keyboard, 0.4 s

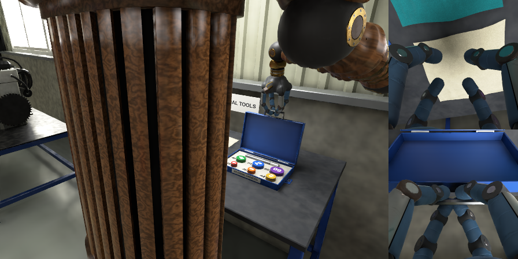R 392 325 1109, 11 98 14, -10 -13 99, 9, tips 0 -21 178, 19 -1 177, 2 8 179, -9 -2 178. L 47 422 1225, 0 100 0, -99 0 13, 53, tips 0 36 179, 36 0 179, 0 -36 179, -36 0 179. Base. Camera 579, 0 36 93, 100 -1 0

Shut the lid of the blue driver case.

R> a23 r4 s27 i2 l2 x9 L> x1
